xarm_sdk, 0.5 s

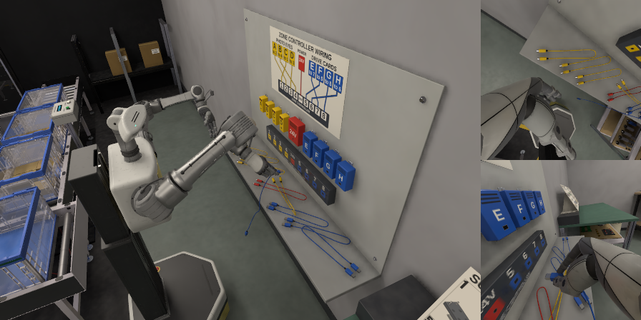R 626 -66 962, 69 -10 -71, -11 -99 4, 0, tips 17 41 133, 17 65 135, 7 48 67, -11 47 60. L 463 408 990, -23 -89 -38, -37 -28 89, 104, tips 9 10 133, 25 -112 135, 6 -113 135, -11 -113 131. Base. Camera 160 -1030 1856, 24 76 -60, 93 -37 -10
right.set_servo_cartesian([625.8, -65.9, 961.8, 176.9, -44.4, -4.0])
right.set_gripper_position(0)
right.move_thumb(17.1, 41.0, 133.1)
right.move_index(17.0, 64.9, 135.4)
right.move_middle(7.0, 48.3, 67.2)
right.move_ring(-10.9, 46.6, 60.0)
left.set_servo_cartesian([463.1, 407.8, 989.8, 113.3, -15.5, -21.2])
left.set_gripper_position(850)
left.move_thumb(8.8, 10.0, 133.1)
left.move_index(24.9, -112.4, 134.9)
left.move_middle(6.5, -112.6, 135.3)
left.move_ring(-11.4, -113.2, 131.3)
base.move(0.0, 0.0, 0.0)

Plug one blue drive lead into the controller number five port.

right.set_servo_cartesian([703.6, -65.9, 938.9, 177.5, -44.5, -4.2])
right.set_gripper_position(4)
right.move_thumb(19.1, 82.0, 110.0)
right.move_index(26.7, 20.0, 107.6)
right.move_ring(-10.9, 46.6, 60.1)
left.set_servo_cartesian([463.2, 407.9, 989.8, 113.2, -15.5, -21.3])
left.move_index(24.9, -112.5, 134.8)
